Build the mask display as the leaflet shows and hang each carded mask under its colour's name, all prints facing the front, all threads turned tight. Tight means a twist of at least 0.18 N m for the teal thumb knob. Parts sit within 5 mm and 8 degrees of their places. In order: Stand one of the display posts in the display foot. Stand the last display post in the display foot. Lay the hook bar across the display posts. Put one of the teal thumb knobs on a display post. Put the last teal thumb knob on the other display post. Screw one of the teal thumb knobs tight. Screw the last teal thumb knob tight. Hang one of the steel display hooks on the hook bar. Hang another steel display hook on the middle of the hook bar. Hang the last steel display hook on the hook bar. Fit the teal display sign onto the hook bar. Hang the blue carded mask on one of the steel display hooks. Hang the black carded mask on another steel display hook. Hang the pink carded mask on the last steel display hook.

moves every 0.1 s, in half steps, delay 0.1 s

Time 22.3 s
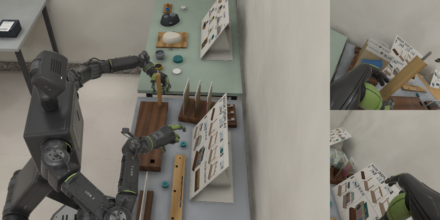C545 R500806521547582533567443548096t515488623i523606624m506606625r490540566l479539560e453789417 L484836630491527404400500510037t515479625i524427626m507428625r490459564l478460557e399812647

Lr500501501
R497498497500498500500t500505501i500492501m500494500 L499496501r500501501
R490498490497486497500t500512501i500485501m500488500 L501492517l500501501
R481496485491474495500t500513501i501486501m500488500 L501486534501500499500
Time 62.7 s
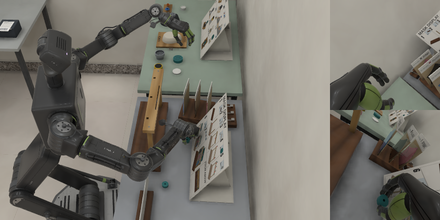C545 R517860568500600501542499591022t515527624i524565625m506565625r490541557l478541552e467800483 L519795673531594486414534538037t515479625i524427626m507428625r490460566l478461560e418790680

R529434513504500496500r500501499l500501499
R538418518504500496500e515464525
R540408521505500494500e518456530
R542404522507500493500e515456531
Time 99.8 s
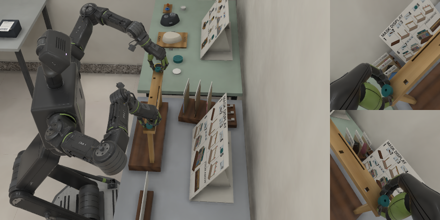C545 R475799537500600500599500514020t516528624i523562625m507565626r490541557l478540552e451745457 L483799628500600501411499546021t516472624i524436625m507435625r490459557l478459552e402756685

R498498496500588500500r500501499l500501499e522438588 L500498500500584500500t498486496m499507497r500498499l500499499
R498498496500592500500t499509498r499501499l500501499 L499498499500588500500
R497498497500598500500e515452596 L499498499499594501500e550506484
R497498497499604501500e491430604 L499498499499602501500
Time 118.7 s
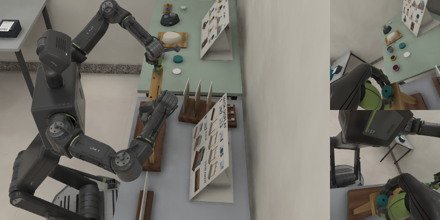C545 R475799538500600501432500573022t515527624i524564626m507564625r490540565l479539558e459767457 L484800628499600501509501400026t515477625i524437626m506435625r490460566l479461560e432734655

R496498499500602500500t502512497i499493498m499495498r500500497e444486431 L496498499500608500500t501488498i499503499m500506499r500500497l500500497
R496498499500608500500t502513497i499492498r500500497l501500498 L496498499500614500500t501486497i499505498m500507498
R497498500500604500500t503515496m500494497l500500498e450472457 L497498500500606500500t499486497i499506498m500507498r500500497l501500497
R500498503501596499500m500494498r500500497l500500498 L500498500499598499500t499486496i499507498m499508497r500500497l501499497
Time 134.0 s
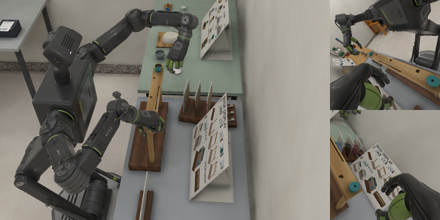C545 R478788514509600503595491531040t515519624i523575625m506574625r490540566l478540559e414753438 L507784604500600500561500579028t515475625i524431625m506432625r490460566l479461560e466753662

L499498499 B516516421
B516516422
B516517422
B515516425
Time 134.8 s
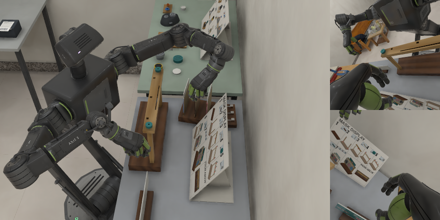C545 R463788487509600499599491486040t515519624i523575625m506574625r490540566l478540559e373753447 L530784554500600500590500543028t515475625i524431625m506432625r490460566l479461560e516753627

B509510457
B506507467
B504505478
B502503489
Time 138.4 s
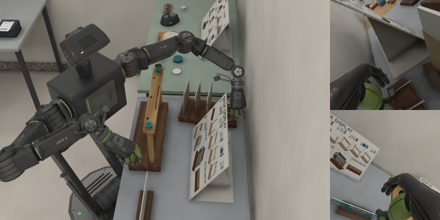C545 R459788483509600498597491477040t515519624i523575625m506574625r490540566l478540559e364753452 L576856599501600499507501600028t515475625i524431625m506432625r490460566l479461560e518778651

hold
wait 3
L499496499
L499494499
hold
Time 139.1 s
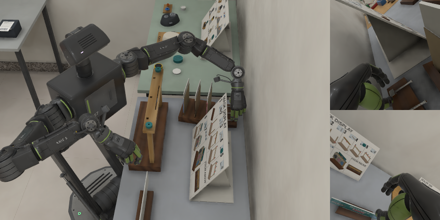C545 R459788483509600498597491477040t515519624i523575625m506574625r490540566l478540559e364753452 L576856599502600499507501600028t515475625i524431625m506432625r490460566l479461560e518778651

hold
hold
L497512500499500501500
L497526500
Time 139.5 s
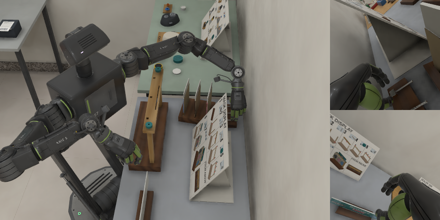C545 R459788483509600498597491477040t515519624i523575625m506574625r490540566l478540559e364753452 L576857599501600499507501600028t515475625i524431625m506432625r490460566l479461560e518778650

L497532500
L497528500t500497499i500503500m500503500
L497516500t501493499i500501500m500501500r500500499l500500499
Lt500497500i500503500m500503500r499500500
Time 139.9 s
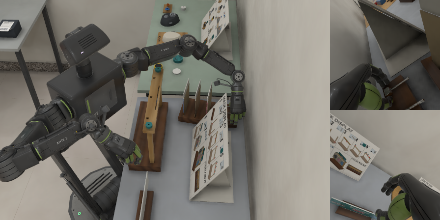C545 R459788483509600498597491477040t515519624i523575625m506574625r490540566l478540559e364753452 L576863599501600498507502600024t515472624i524433625m506433625r490460566l479461560e519781648

Lt500497500i500501500m500501500
Lt500494498i500503499m500503499r500500498l500500498
Lt501490497i499504499m500504498r500500497l501500497
Lt501490497i499504499l501499497
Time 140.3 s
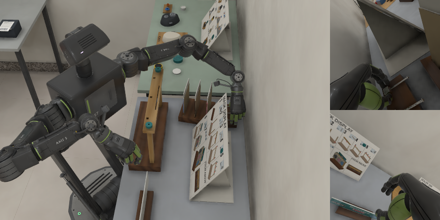C545 R459788483509600498597491477040t515519624i523575625m506574625r490540566l478540559e364753452 L576863599501600498507502600015t515467623i523436624m506436624r490460564l479461558e519781648

Lm500503499r500500497l501499497
Lt500495499r500500497
L499484499i500502500l500500498
L499472499t500494499i500503500r500499497l500500498
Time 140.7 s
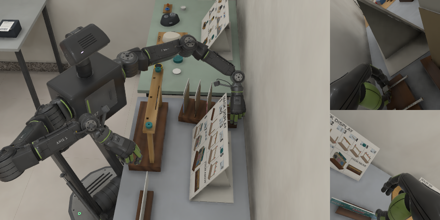C545 R459788483509600498597491477040t515519624i523575625m506574625r490540566l478540559e364753452 L576862599501600498507502600013t515465623i523437625m507437624r490460561l479460555e519781648

L497466500m500503499l500499498
L497470500t500494498i500504499m499504499r500499497l500499498
L499480501t501493498l500499498
Lr500499498
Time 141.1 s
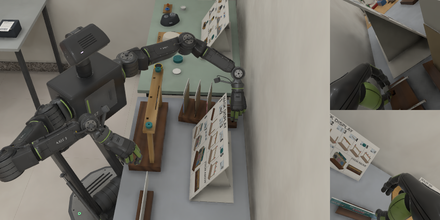C545 R459788483509600498597491477040t515519624i523575625m506574625r490540566l478540559e364753452 L576857599501600498507502600012t515465623i523438625m506437624r490459557l478459552e518779650

L497496500m500504499l500499499
Lr500499499
L497492500t500496499i500502499m500502500r500499499
L493476505
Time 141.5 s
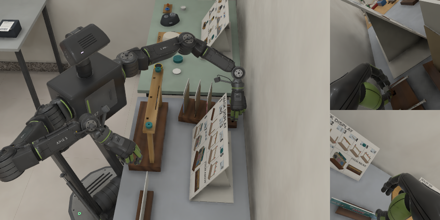C545 R459788483509600498597491477040t515519624i523575625m506574625r490540566l478540559e364753452 L576856599501600498507501600012t516465623i524438625m506438624r490458556l478458551e518779651

L490456510
L488432516
L485412519
L482398519
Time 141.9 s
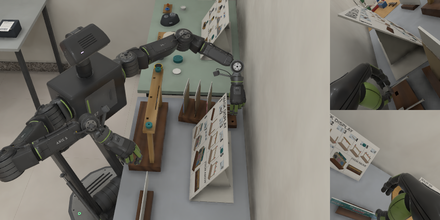C545 R459788483509600498597491477040t515519624i523575625m506574625r490540566l478540559e364753452 L574840603502600499507501600013t515465623i524438624m506437625r490458556l478458551e513776657

L481394518
L478394515t500493499i499503500m500504499
L476394508t500492498
L473394500i499504499m500504498
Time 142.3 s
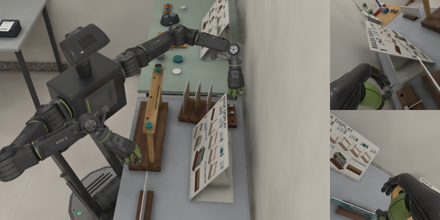C545 R459788483509600498597491477040t515519624i523575625m506574625r490540566l478540559e364753452 L570817606502600499507501600012t515465624i523437625m506438625r490458556l478458551e508775664

L467396491t501491497i499506499m500506498
L462402476
L457410461
L451424444m500505498
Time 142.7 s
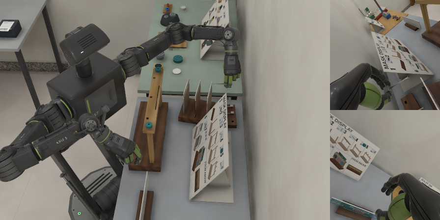C545 R459788483509600498597491477040t515519624i523575625m506574625r490540566l478540559e364753452 L563799602502600499507500600011t515465624i523438625m506438625r490458556l478458551e507774664

L445438430t500494498i500503499m500503499
L443454420
L440466415500502500500
L439476413
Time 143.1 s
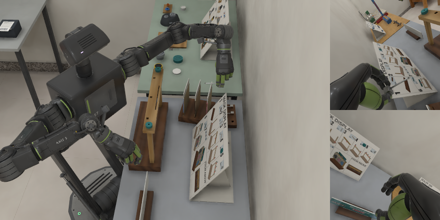C545 R459788483509600498597491477040t515519624i523575625m506574625r490540566l478540559e364753452 L549789583503600500508499600012t515465624i524439625m506438625r490458556l478458551e510771661

L436484413500500500500e516480477
L434490415e517476475
L430490416t501492498e519474471
L425494422t501491497m500504498e519480471
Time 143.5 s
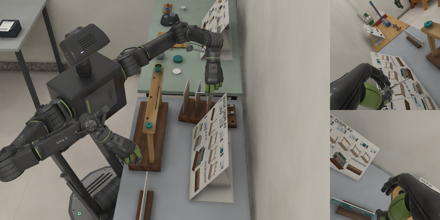C545 R459788483509600498597491477040t515519624i523575625m506574625r490540566l478540559e364753452 L534787565503600501507499600012t515465624i524438625m506438625r490458556l478458551e514766655

L421496429t501492498e517480470
L417500445t501491497i499504498
L417500464t500492498i499504499m500504499
L430500484i499504499
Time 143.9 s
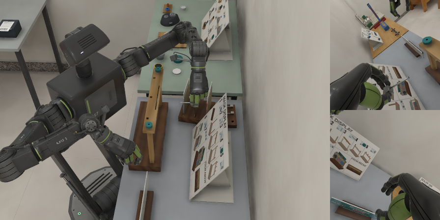C545 R459788482509600498597491477040t515519624i523575625m506574625r490540566l478540559e364753452 L519787555503600501507499600012t515465624i523438625m506438625r490458556l478458551e517763650

L450500500t500494498i500503499m500503499
L473500505
hold
hold
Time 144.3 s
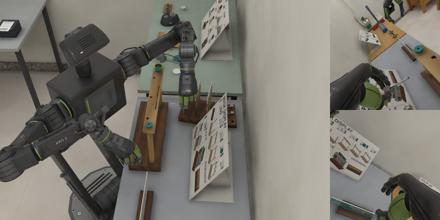C545 R459788483509600498597491477040t515519624i523575625m506574625r490540566l478540559e364753452 L512788555503600500507499600012t515465624i524438625m506438625r490458556l478458551e517763651

hold
hold
hold
L497498503
hold
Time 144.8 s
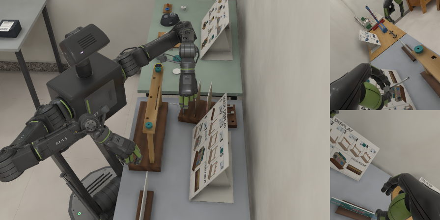C545 R459788483509600498597491477040t515519624i523575625m506574625r490540566l478540559e364753452 L512788555503600500507499600012t515465624i524438625m506438625r490458556l478458551e516763651

hold
hold
B496499500
B484496500
B468492500
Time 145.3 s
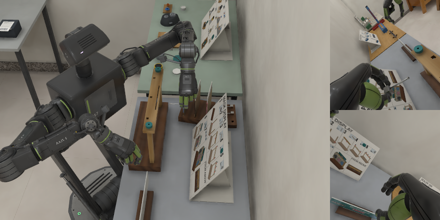C545 R459788483509600498597491477040t515519624i523575625m506574625r490540566l478540559e362753453 L512788556502600501507499600012t515465624i524438625m506438625r490458556l478458551e514763652

B458489500
B457489499
B465491499
B480495500
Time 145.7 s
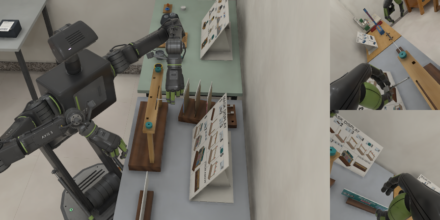C545 R440787492510599497597490476040t515519624i523575625m506574625r490540566l478540559e345753461 L493787565504600500508500600012t515465624i524438625m506438625r490458556l478458551e498763660

hold
Lt501493498
hold
hold
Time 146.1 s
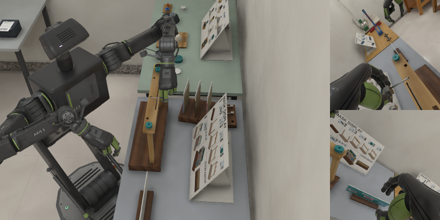C545 R440789492508600498597491477040t515519624i523575625m506574625r490540566l478540559e345753462 L494789565502600501507499600012t515465624i524438625m506438625r490458556l478458551e497763660

hold
L489494506
hold
hold
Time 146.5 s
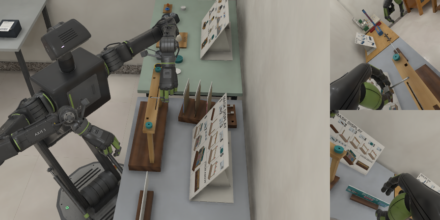C545 R439788493509600498597490477040t515519624i523575625m506574625r490540566l478540559e344753462 L492788566503600500507500600012t515465624i524438625m506438625r490458556l478458551e497763661

hold
L499498499
L486496492
L471492481
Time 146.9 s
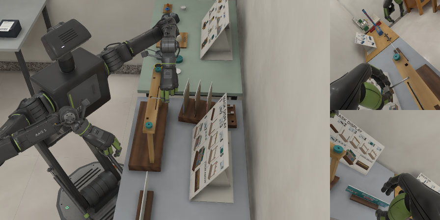C545 R439788492509600498597491477040t515519624i523575625m506574625r490540566l478540559e345753462 L492788565503600500507499600012t515465624i524438625m506438625r490458556l478458551e497762660

L456490468500498500500
L445492457
L436496452499498501500
L434500450
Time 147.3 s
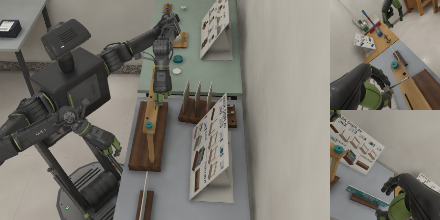C545 R439788492509600498597491477040t515519624i523575625m506574625r490540566l478540559e345753462 L483787558502600501506499600012t515465624i524438625m506438625r490458556l478458551e501757652

L446514461e511472459
L462526476497500500500
L481530491t502492498i499503499m500505498
L494528500t501493498m500504498
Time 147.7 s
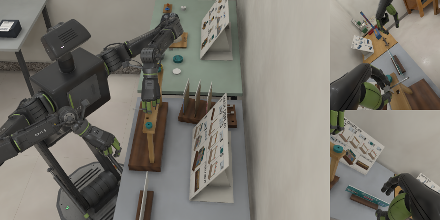C545 R439788492509600498597491477040t515519624i523575625m506574625r490540566l478540559e345753462 L473791550502600499506500600012t515465624i524438625m506438625r490458556l478458551e502754645

L500518503
hold
Lm500503499
hold
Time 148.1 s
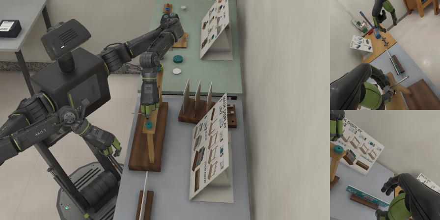C545 R439788492509600498597491477040t515519624i523575625m506574625r490540566l478540559e345753462 L473794550502600499506501600012t516465624i523438625m506439624r490458556l478458551e503755645

hold
L497502503499502501500
L497508503496504502500
L497512503
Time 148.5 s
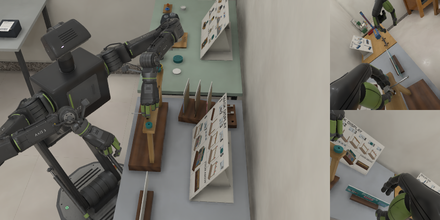C545 R439788492509600498597491477040t515519624i523575625m506574625r490540566l478540559e345753462 L472795550501600498507502600012t516465624i523438625m506438625r490458556l478458551e503756646

L497512503499502501500
L499508501
hold
hold
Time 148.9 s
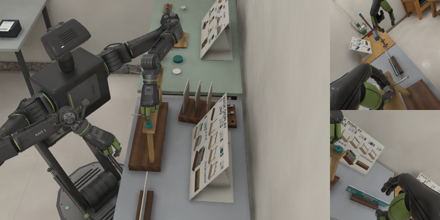C545 R439788492509600498597491477040t515519624i523575625m506574625r490540566l478540559e345753462 L472797550500600497508503600012t516465624i523438625m506438625r490458556l478458551e503757646

hold
L499510501
L499520501t500495499i500502500m500503499
L499514501t500498500i500501500m500501500
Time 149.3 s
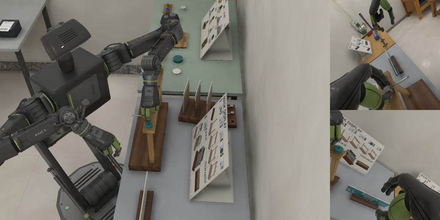C545 R439788492509600498597491477040t515519624i523575625m506574625r490540566l478540559e345753462 L472800550500600497508503600012t516465624i523438625m506438625r490458556l478458551e503758646

L499502501t500501500i500499500m500499500
Lt500503500i500497500m500497500
Lt500505500i500495500m500495500
Lt499508500i500495500m500493500r500500503l501502502
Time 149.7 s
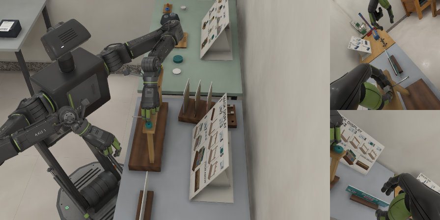C545 R439788492509600498597491477040t515519624i523575625m506574625r490540566l478540559e345753462 L473800550500600497508503600018t516468624i524434625m506437624r490458556l478458551e503759647

Lt499509500i500497500m500492501r500501504l500501503
Lt499509500m500491501r500502507l501502506
Lt499508501m500491502r500500504l500501503
Lm500491502r500500504l501502503
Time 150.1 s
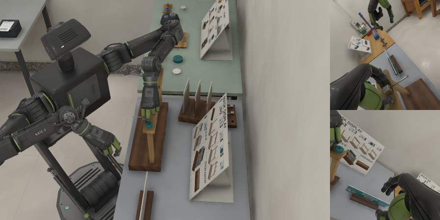C545 R439788493509600498597491477040t515519624i523575625m506574625r490540566l478540559e345753462 L472800551500600497508503600027t515475624i524432625m506434624r490459562l479460556e503759647

Lm500491502r500500502l500501503
Lm500490502
Lr500500502
Lt500501501m501490503
Lr500501501
Lt500500501r500501501
hold
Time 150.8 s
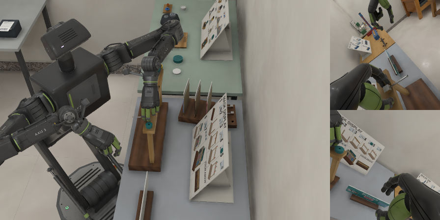C545 R439788493509600498597491477040t515519624i523575625m506574625r490540566l478540559e345753462 L472800551500600497508503600030t515477625i524432625m506431626r490460566l478461559e503759647

Lt499500500
L498490496
L498472496t500499499
L507464498497500497500
L520470505497500494500t500498500m500504499
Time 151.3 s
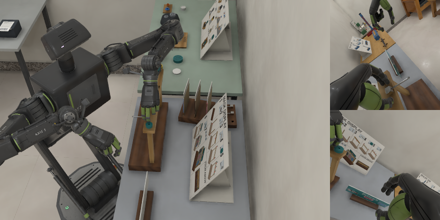C545 R439788492509600498597491477040t515519624i523575625m506574625r490540566l478540559e345753462 L473796550500600497508503600033t515476625i524432625m507424627r490460566l478461559e503757647

L542488514495500493500t500499500m499507498
L564510516491498492500m499507498
L581528518
L590538518499498499500
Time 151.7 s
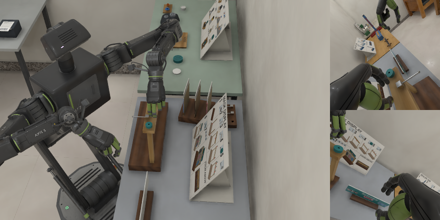C545 R439788492509600498597491477040t515519624i523575625m506574625r490540566l478540559e344753462 L486797553505600492507508599028t515475624i524432625m506431625r490460566l478461559e501763654

L591542522504498501500e491518522
L583544525507498504500
L567536524507498507500
L548526522506498505500
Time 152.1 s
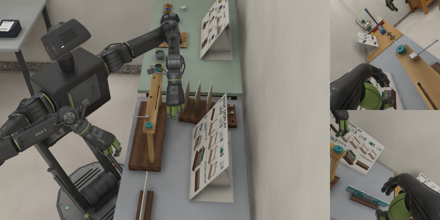C545 R439788492509600498597491477040t515519624i523575625m506574625r490540566l478540559e345753462 L503805556503600496506504600028t515475624i524432625m506431625r490460566l478461559e500767657

L526514516
L507504507
hold
hold
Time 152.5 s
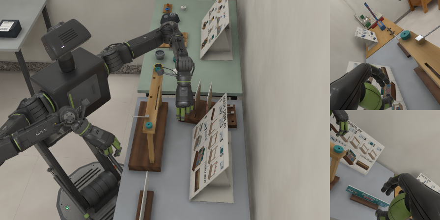C545 R439788493509600498597491477040t515519624i523575625m506574625r490540566l478540559e345753462 L508808559501600497505503600028t515475624i524432625m506431625r490460566l478461559e499768658

hold
hold
B501501498
L499498501 B506505488
B513510473
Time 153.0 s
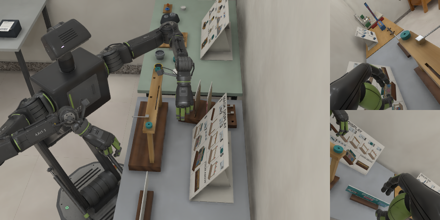C545 R439788492509600498597491476040t515519624i523575625m506574625r490540566l478540559e344753462 L508808558501600497506503600028t515475624i524432625m506431625r490460566l478461559e501768657

L503502500501500501500 B517514463
B516513466
B509508481
L496496502
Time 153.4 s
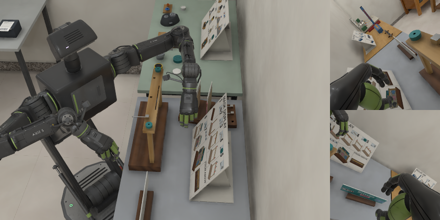C545 R440788487508600497594491467040t515519624i523575625m506574625r490540566l478540559e341753466 L515809546500600498515502599028t515475624i524432625m506431625r490460566l478461559e515768645

hold
hold
hold
hold
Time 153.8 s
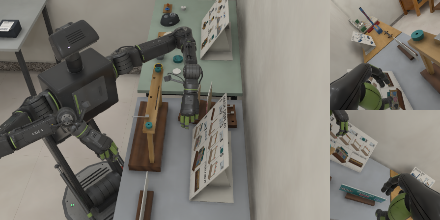C545 R437788488509600497594490467040t515519624i523575625m506574625r490540566l478540559e341753466 L513808547501600498515502599028t515475624i524432625m506431625r490460566l478461559e515768646

hold
hold
hold
hold
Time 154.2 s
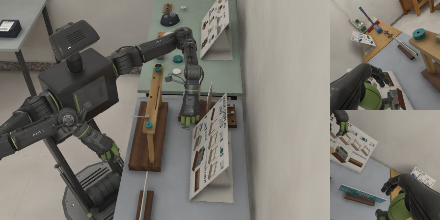C545 R439788487508600497594491467040t515519624i523575625m506574625r490540566l478540559e341753466 L514809546500600498515502599028t515475624i524432625m506431625r490460566l478461559e515768646

R497498500 L506494514498500496500
L520490529497500489500
L530486550495500482500
L538484568493498478500
